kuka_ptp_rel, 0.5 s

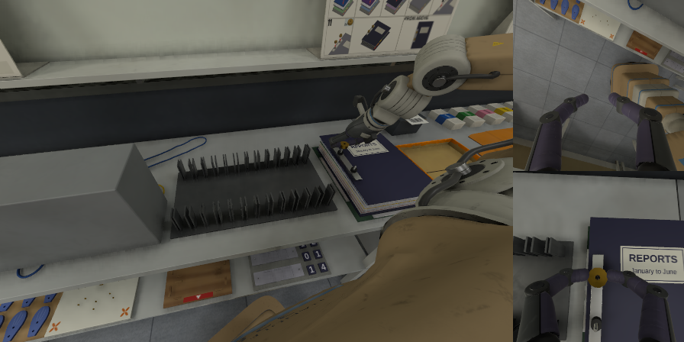R joints 32 113 -37 128 -56 -10 -127, 318 -557 96, 43 -20 -88, -44 -90 -1, 21, tips 0 -20 130, 0 18 131. L joints 164 48 -144 111 -84 40 -137, 318 409 223, 0 0 -100, 0 -100 0, 30, tips 0 24 146, 0 -23 147. Torso joints 415. Base. Head -37 46. Camera 93 -49 480, 56 -41 -72, -60 -80 0

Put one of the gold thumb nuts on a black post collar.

R: PTP_REL {A1 -0.23, A2 -0.56, A3 -0.51, A4 -0.22, A5 0.38, A6 -0.72, A7 -0.27}
R: GRIP(6.4)
L: GRIP(30.3)
